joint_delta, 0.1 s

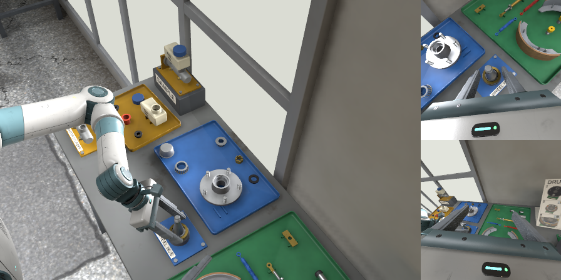R joints 24 52 33 140 -94 94 37, 486 -371 351, 79 44 -43, 30 -89 -35, 128. L joints 68 19 -84 128 -141 89 69, 520 -63 59, 47 -32 -82, -56 -83 0, 64. Torso joints 696. Camera 301 -598 1130, 33 55 -77, 87 -50 1

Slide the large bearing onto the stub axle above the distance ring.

L533490534514550536512500
